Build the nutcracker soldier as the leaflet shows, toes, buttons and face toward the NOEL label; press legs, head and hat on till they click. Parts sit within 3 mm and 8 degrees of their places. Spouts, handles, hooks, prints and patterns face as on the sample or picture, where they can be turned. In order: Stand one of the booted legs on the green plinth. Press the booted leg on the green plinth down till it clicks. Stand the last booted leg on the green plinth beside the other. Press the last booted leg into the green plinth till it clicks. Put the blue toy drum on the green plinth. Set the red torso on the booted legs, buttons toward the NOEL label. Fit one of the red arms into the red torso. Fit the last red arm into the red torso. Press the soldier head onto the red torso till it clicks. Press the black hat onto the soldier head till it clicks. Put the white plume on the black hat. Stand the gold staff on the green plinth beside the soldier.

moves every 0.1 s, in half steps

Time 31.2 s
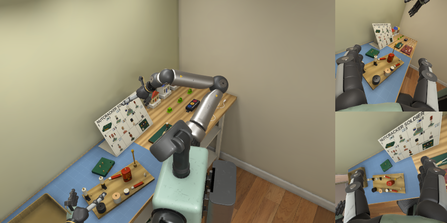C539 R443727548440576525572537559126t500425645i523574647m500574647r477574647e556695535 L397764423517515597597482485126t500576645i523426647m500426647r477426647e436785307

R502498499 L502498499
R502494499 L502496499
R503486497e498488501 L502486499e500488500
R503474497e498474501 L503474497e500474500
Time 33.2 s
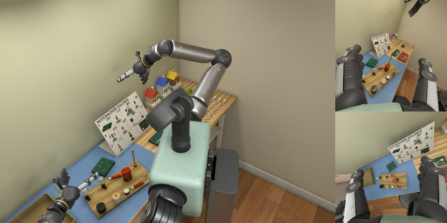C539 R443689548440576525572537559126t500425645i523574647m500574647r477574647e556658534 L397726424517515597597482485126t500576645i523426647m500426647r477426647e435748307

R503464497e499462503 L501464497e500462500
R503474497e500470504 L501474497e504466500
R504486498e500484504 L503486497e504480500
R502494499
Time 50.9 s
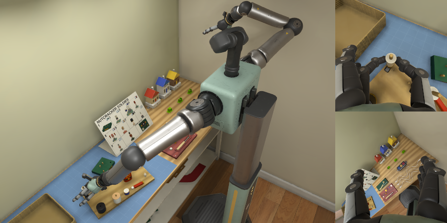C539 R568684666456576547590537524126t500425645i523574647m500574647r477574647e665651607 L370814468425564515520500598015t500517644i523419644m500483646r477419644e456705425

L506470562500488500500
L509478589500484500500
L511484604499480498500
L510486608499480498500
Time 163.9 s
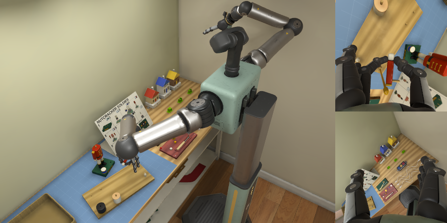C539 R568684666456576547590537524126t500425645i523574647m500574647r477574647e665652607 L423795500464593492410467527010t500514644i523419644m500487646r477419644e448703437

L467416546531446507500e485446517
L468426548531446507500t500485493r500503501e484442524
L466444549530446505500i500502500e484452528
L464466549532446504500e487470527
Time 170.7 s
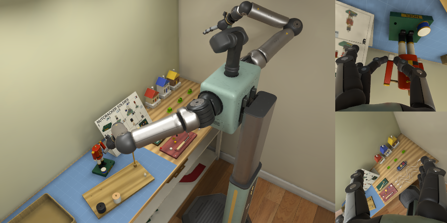C539 R568684666456576547590537524126t500425645i523574647m500574647r477574647e665652607 L391807534444580522465501406009t500514645i523422645m500486646r477423645e445710451

L502494495500500496500
L509488496490498472500
L512482497483498455500t500487494m500523488
L513478495481498449500t500486494m500526487
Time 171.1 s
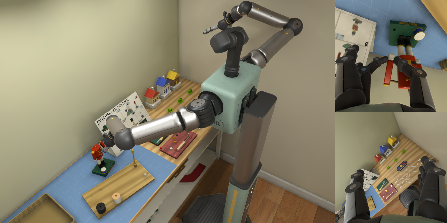C539 R568684666456576547590537524126t500425645i523574647m500574647r477574647e665652607 L392805533463592515465501406009t500514645i523422645m500486646r477423645e444708456

L510480494484496461500
L508488494492496480500
L502500495502500504500
L494512496509502527500
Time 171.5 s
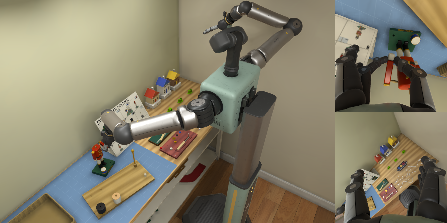C539 R568684667456576547590537524126t500425645i523574647m500574647r477574647e665652607 L393804532470595511466500406009t500514645i523422645m500486646r477423645e442707461

L490518498516502543500e513514447
L487520501521502552500
L491514499518502542500
L497504497508500520500
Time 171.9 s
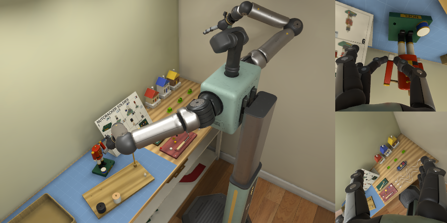C539 R568684666456576547590537524126t500425645i523574647m500574647r477574647e665652607 L391807533445581522465501406009t500514645i523422645m500486646r477423645e445710451

L501496497500500496500
L507488497490498472500
L511484495488498466500t500487495m500524488
Lt500486494m500526487
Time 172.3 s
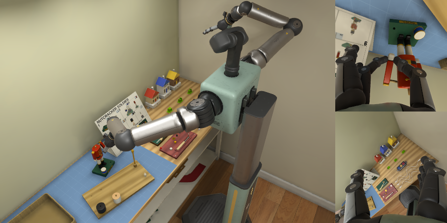C539 R568684667456576547590537524126t500425645i523574647m500574647r477574647e665652607 L392805533457589517465501406009t500514645i523422645m500486646r477423645e444709454

L504496494498498494500
L502498495
hold
L499500498501500502500
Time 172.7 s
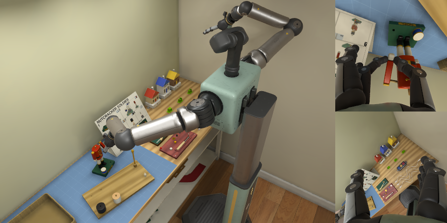C539 R568684666456576547590537524126t500425645i523574647m500574647r477574647e665652607 L392805532458589516466501406009t500514645i523422645m500486646r477423645e444708455

L494506500508502518500
L490512502515504535500
L494510496514502529500
L500502496506500510500
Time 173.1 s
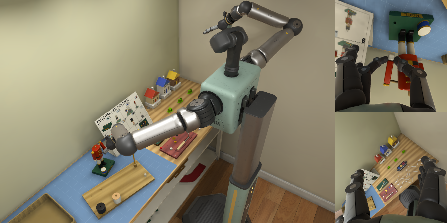C539 R568684666456576547590537524126t500425645i523574647m500574647r477574647e665652607 L390807533444579523464502407009t500514645i523422645m500486646r477423645e446711449

L505492496495498487500
L512486497486498467500e485480541
L512480497481496454500
L511478495479496450500
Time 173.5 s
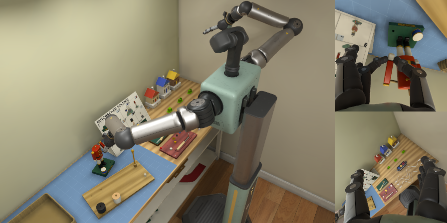C539 R568684666456576548590537524126t500425645i523574647m500574647r477574647e665652607 L392805532460591515465501406009t500514645i523422645m500486646r477423645e443708456

L511482495485496465500
L507492497495498489500
L498506496507500517500
L491516495515502537500
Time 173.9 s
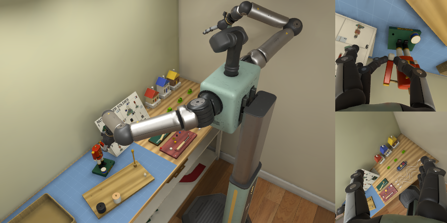C539 R568684667456576547590537524126t500425645i523574647m500574647r477574647e666652607 L392804533466593512466500406009t500514645i523422645m500486646r477423645e442707460

L490520496521504545500
L489516500522504547500
L491510499513502531500
L497502499505500511500
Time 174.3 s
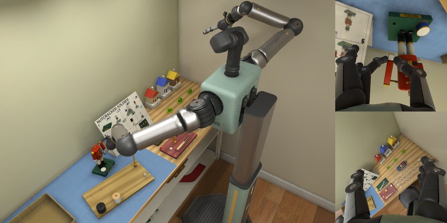C539 R568684666456576548590537524126t500425645i523574647m500574647r477574647e665652607 L390807533444580523464502407009t500514645i523422645m500486646r477423645e446711450

L504492500496498486500
L512486497489498468500t500488495m500524488e486480534
L511486495489498474500t500486494m500526486
L506492493495498489500
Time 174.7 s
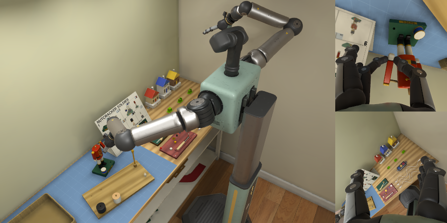C539 R568684667456576547590537524126t500425645i523574647m500574647r477574647e665652607 L392805533457588517465501406009t500514645i523422645m500486646r477423645e444709454

hold
hold
hold
hold
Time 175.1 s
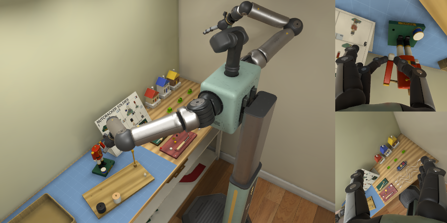C539 R568684666456576547590537524126t500425645i523574647m500574647r477574647e666652607 L392805532457589517465501406009t500514645i523422645m500486646r477423645e444708454

L494508502508500520500
L488514503515502537500
L495510498513502527500
L500498496506500508500
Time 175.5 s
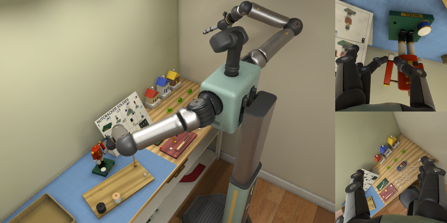C539 R568684666456576547590537524126t500425645i523574647m500574647r477574647e666652607 L390807533443579524464503407009t500514645i523422645m500486646r477423645e446711449

L507490497493498483500
L512486497485498463500t500488495m500524488
L512480497481496454500t500486494m500526486
L513478495479496455500
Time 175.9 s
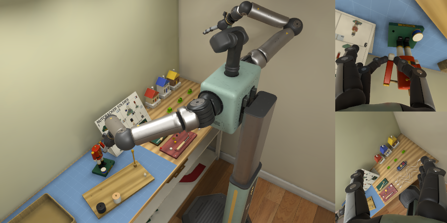C539 R568684666456576547590537524126t500425645i523574647m500574647r477574647e665652607 L392804532465593513466501406009t500514645i523422645m500486646r477423645e444709456

L511482495487496469500
L505492496496498491500
L498508494507500517500
L490516498517502536500e511510448
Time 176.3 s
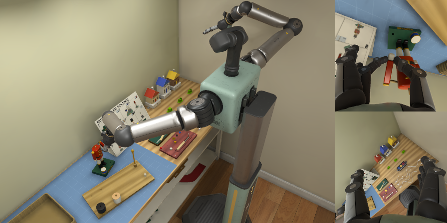C539 R568684667456576547590537524126t500425645i523574647m500574647r477574647e666652607 L392804532465593513466500406009t500514645i523422645m500486646r477423645e443708459

L488520498522504547500
L488516503522504547500
L494508500513502531500
L499500498504500509500
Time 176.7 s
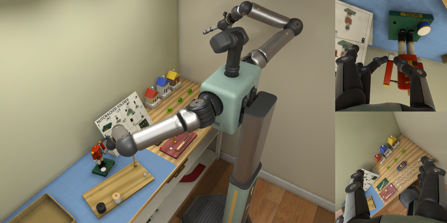C539 R568684666456576547590537524126t500425645i523574647m500574647r477574647e665652607 L390807533443579524464502407009t500514645i523422645m500487646r477423645e446711449

L506492498493498483500
L511486495486498467500t500488495m500524488
L509486496489498474500t500486494m500526486
L505494496495498489500
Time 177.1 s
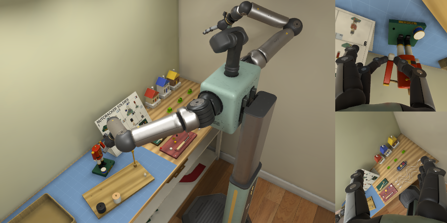C539 R568684667456576547590537524126t500425645i523574647m500574647r477574647e665652607 L392805533456588517465501406009t500514645i523422645m500486646r477423645e444709453

L503498497
L502498495
L500500496503500503500
L493508499510500520500
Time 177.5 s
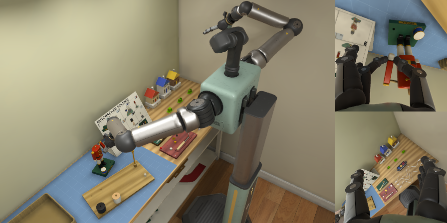C539 R568684666456576547590537524126t500425645i523574647m500574647r477574647e665652607 L391805532454587519465502406009t500514645i523422645m500486646r477423645e444709453

L490514502516502534500
L496508500513502527500
L500498496503500507500
L505490496493498483500
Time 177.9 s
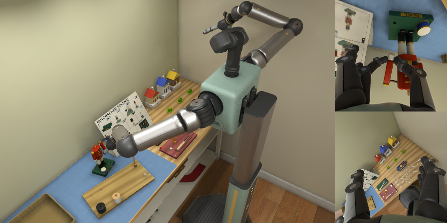C539 R568684666456576547590537524126t500425645i523574647m500574647r477574647e665652607 L390807533443579524464503407009t500514645i523422645m500486646r477423645e446712448

L509484496485498463500t500488495m500524488e482478546
L514480496479496455500t500486494m500526486
L512478497479496455500
L511486495487496469500
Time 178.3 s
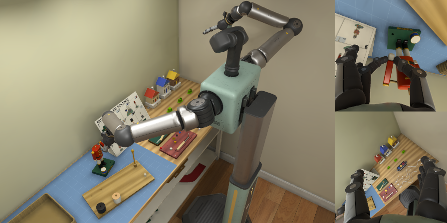C539 R568684667456576547590537524126t500425645i523574647m500574647r477574647e665652607 L393804532468594511466500406009t500514645i523422645m500486646r477423645e443708460

L505494496496498491500
L498506494507500517500
L490516498517502536500
L488518498522504547500
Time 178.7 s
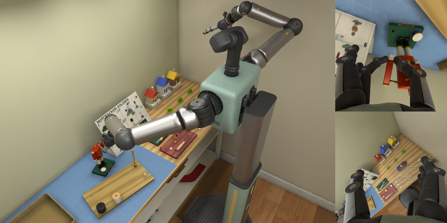C539 R568684666456576547590537524126t500425645i523574647m500574647r477574647e666652607 L392805532461591515466501406009t500514645i523422645m500486646r477423645e444709456

L489516500522504547500
L493510499515502531500
L497502499506500508500
L506492498493498483500
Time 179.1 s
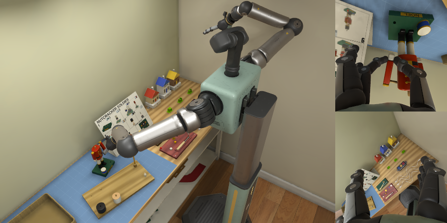C539 R568684666456576547590537524126t500425645i523574647m500574647r477574647e665652607 L390807533445580523464503407009t500514645i523422645m500486646r477423645e447712448

L511484495486496467500t500488495m500524488e484482539
L508486494489496474500t500486494m500526486e486482534
L505494496495498489500
hold
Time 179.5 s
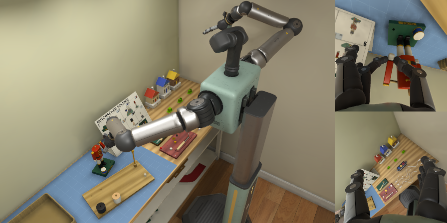C539 R568684667456576547590537524126t500425645i523574647m500574647r477574647e665652607 L392805532457589517466501406009t500514645i523422645m500486646r477423645e444709453

hold
hold
L501498497
Lt500484493m500528484r500499500
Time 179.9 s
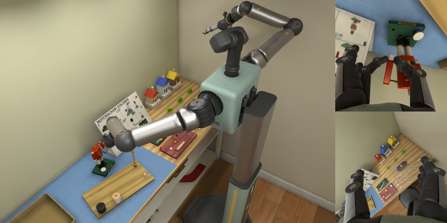C539 R568684666456576547590537524126t500425645i523574647m500574647r477574647e665652607 L392805532457589517466501406009t500514645i523422645m500486646r477423645e444709454

L502498499t500475487i500499499m500540473r500498499
L503498501t500477488m500538475r500499500
L503498501t500490496i500499500m500517492
Lt500501500i500500501m500499500r500501500
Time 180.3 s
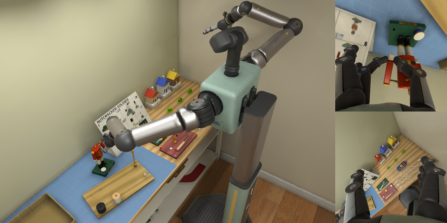C539 R568684666456576547590537524126t500425645i523574647m500574647r477574647e665652607 L392805533457589517466501406010t500514645i523421645m500486646r477421645e444709454

Li500501501
Lt500501500r500501500
Lt500501500i500501500m500501500
Lt500503500m500499500
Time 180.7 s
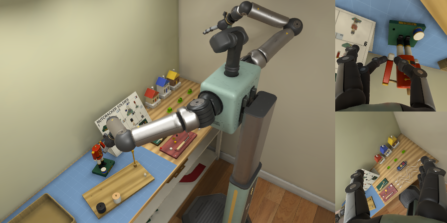C539 R568684666456576547590537524126t500425645i523574647m500574647r477574647e665652607 L392805532457589517466502406014t500516645i523423646m500484647r477423645e444709454

Lt500508500i500494497m500495500r500494497
Lt500510500i500486492m500492500r500487493
Lt500506500i500486492m500495500r500482490
Li500487491m500498500r500486491
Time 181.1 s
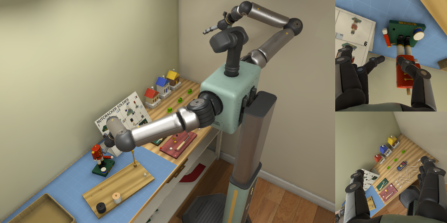C539 R568684666456576547590537524126t500425645i523574647m500574647r477574647e665652607 L392805532457589517466502406028t500523645i523412640m500478647r477411639e444709454

Li500488491r500490493
L502498499i500490492r500492494
L509490507i500494495
L518482516t500501500i500496497m500499500r500496497
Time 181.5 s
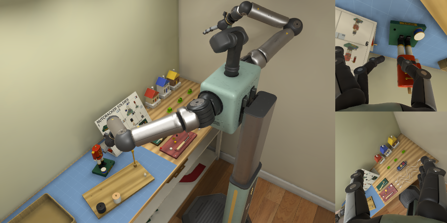C539 R568684666456576547590537524126t500425645i523574647m500574647r477574647e665652607 L393804534457589517466502406028t500524645i523399630m500478647r477399630e444709454

L518476516508488499500t500505500m500496500
L511476511516470496500t500508500m500492500
L503480501521458493500t500511500m500490500
L497482497526452494500t500512500m500489500
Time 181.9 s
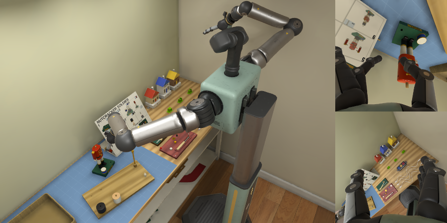C539 R568684666456576547590537524126t500425645i523574647m500574647r477574647e665652607 L395800536456588518484512402041t500530645i523397629m500471647r477397629e444709454

L494484492529448492500t500512500m500488500
L494486492529448492500t500512500m500488500
L493484494527448493500t500513500m500488500
L493486494527448493500t500513500m500488500
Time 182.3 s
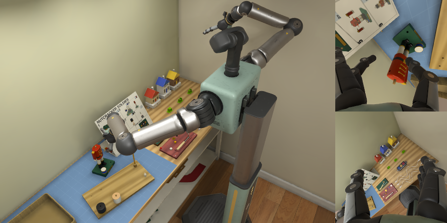C539 R568684666456576547590537524126t500425645i523574647m500574647r477574647e665652607 L393796535453586519528535411072t500545645i523397629m500455647r477397629e446711451

L492486492529448492500t500513500m500488500e503502492
L494488492529448492500t500513500m500488500e502502490
L492488492530448494500t500513500m500489500e503504492
L492490490530450494500t500513500m500489500
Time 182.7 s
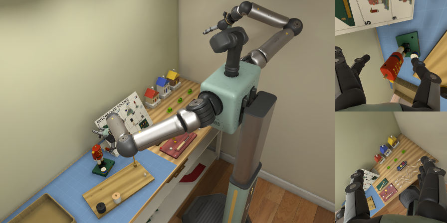C539 R568684666456576547590537524126t500425645i523574647m500574647r477574647e665652607 L391794533451585519561550438101t500560645i523397629m500441647r477397629e446712448

L492490490529450492500t500510499m500491499
L492492490531450491500
L490494491531450491500
L490494491531450491500m500499500
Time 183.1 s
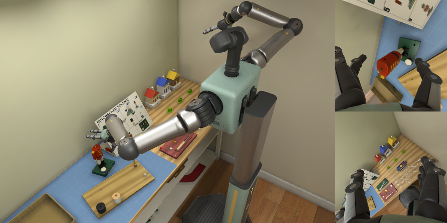C539 R568684666456576547590537524126t500425645i523574647m500574647r477574647e665652607 L389793532449584520581555478115t500567645i523397629m500434646r477397629e448714446

L491492493532450493500t500501500
L490492491532450493500
L492492490531452491500
L492492490533452491500
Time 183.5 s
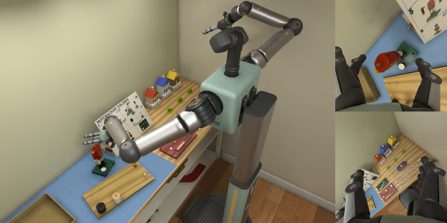C539 R568684666456576547590537524126t500425645i523574647m500574647r477574647e665652607 L386792530447582520585551516116t500568645i523397629m500434647r477397629e449717444

L490492491534452493500e505504491
L492494490534452493500
L492492492529456492500
L495494493526464494500e511524495
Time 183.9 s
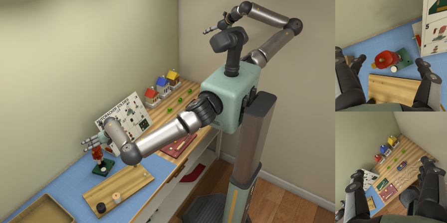C539 R568684666456576547590537524126t500425645i523574647m500574647r477574647e665652607 L384790529445581521573534559116t500568645i523397629m500434647r477397629e451718442

L494494496524468495500e524554496
L494496496526466494500e538580502
L493494494526464494500e545590509
L494494492526464494500e548588517
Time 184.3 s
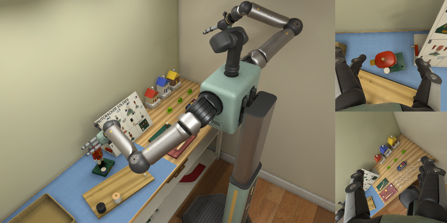C539 R568684666456576547590537524126t500425645i523574647m500574647r477574647e665652607 L382789528443579522556518581116t500568645i523397629m500434647r477397629e458733442

L492492492527462493500e551582524
L492494492526464494500e546568527
L494496492518474497500e534548520
L496496495511484500500e521528513
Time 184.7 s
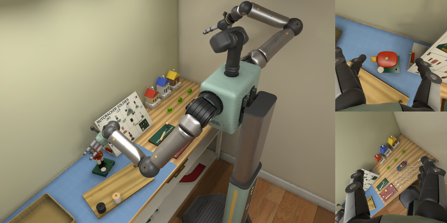C539 R568684666456576547590537524126t500425645i523574647m500574647r477574647e665652607 L381789526442578522537501593116t500568645i523397629m500434647r477397629e467747447

hold
hold
L501496497500500500500
hold
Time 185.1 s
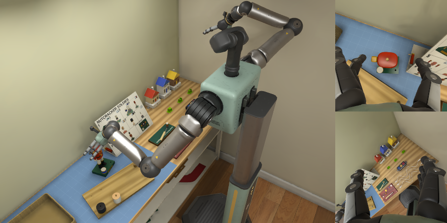C539 R568684666456576547590537524126t500425645i523574647m500574647r477574647e665652607 L381788526441578522535500594116t500568645i523397629m500434647r477397629e468749448

L502494499
L503482501e506512515
L502466499e510522530
L502452499e513528547
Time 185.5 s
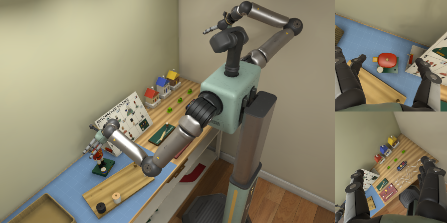C539 R568684666456576547590537524126t500425645i523574647m500574647r477574647e665652607 L381783526441578522535500594116t500568645i523397629m500434647r477397629e470751451

L502444499e512528560
L503444501e508524566
L502452499500500500500e505518565
L502464499e503510553
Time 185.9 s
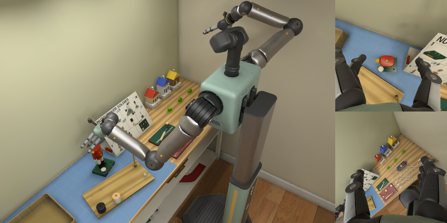C539 R568684666456576547590537524126t500425645i523574647m500574647r477574647e665652607 L381772527441578522535500594116t500568645i523397629m500434647r477397629e472756464

L502478499e502504536
Le499502518
hold
L503500497
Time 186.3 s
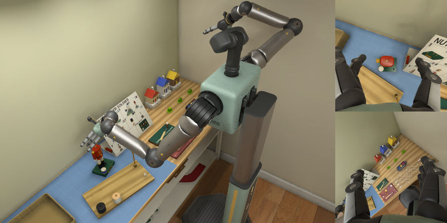C539 R568684666456576547590537524126t500425645i523574647m500574647r477574647e665652607 L381771526441578522535500594116t500568645i523397629m500434647r477397629e472757469

hold
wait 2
L500494500498504501500
L497488503497508503500
L495482509494514507500
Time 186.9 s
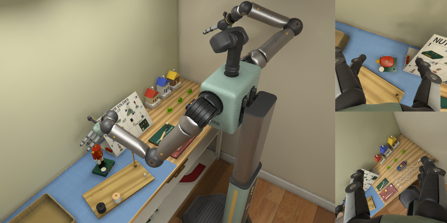C539 R568684666456576547590537524126t500425645i523574647m500574647r477574647e665652607 L380770527441578522538502593116t500568645i523397629m500434647r477397629e471756469

L495474513491520510500
L491466515486526512500
L491460519483532516500
L489456522480538519500
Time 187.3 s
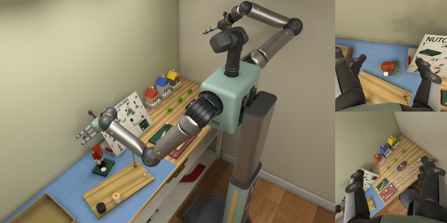C539 R568684666456576547590537524126t500425645i523574647m500574647r477574647e665652607 L378763531439574526554515583116t500568645i523397629m500434647r477397629e467753467

L490450524474542521500
L492448523471546523500
L494446522467552525500
L495448519464554528500e466452475
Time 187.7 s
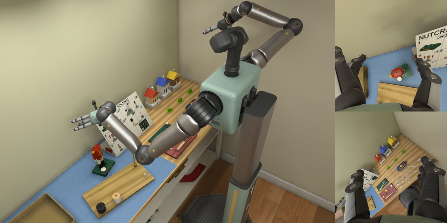C539 R568684666456576547590537524126t500425645i523574647m500574647r477574647e665652607 L376753537436570532573542554116t500568645i523397629m500434647r477397629e460745464

L495448515460556529500e465446469
L498452510456558529500e466444471
L499456503452560531500e468442470
L498460494448562530500e471440467
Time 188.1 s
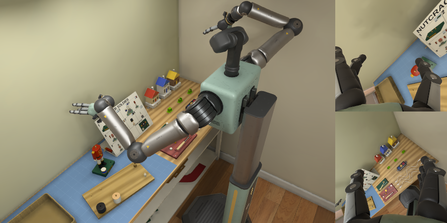C539 R568684666456576547590537524126t500425645i523574647m500574647r477574647e665652607 L375744540435567536574566510116t500568645i523397629m500434647r477397629e453733458

L498464486445562529500e475436465
L501472476444562527500e479434461
L501480465443562526500e485436459
L500484452441562525500e490434454
